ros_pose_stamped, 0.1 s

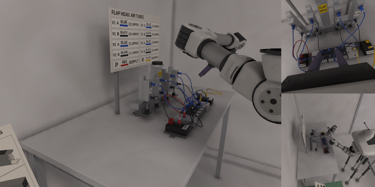R 547 -524 1106, 65 -1 -76, -3 -100 0, 44. Base. Camera 310 542 1300, 48 -83 -28, -86 -51 1
pose: {position: {x: 0.5471, y: -0.5242, z: 1.1058}, orientation: {x: 0.939, y: -0.013, z: 0.344, w: 0.003}}
gripper: {position: 0.0438}
base: {forward: 0.0000, left: 0.0000, turn_left: 0.000}

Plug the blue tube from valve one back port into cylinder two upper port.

pose: {position: {x: 0.5286, y: -0.5559, z: 1.1050}, orientation: {x: 0.939, y: -0.013, z: 0.345, w: 0.004}}
gripper: {position: 0.0766}
